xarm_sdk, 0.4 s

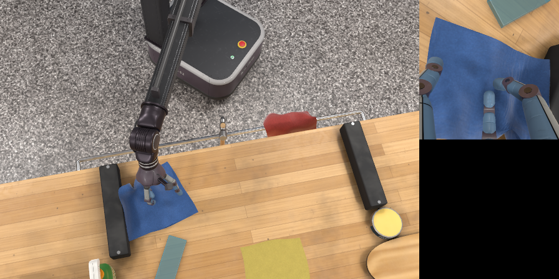R 472 -1019 944, 31 -35 -89, -68 -73 5, 58, tips 0 -82 146, 13 8 147, -12 7 147. Camera 799 -1259 2419, -18 32 -93, 83 56 3
arm.set_servo_cartesian([472.0, -1019.2, 943.6, 176.6, -27.4, -41.2])
arm.set_gripper_position(348)
arm.move_thumb(0.0, -82.2, 146.3)
arm.move_index(13.3, 7.9, 146.7)
arm.move_middle(-11.6, 7.0, 146.7)

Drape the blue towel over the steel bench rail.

arm.set_servo_cartesian([472.1, -1019.4, 924.6, 176.5, -28.5, -41.1])
arm.set_gripper_position(347)
arm.move_thumb(0.0, -81.4, 146.4)
arm.move_index(13.2, 7.7, 146.8)
arm.move_middle(-11.4, 6.4, 146.5)
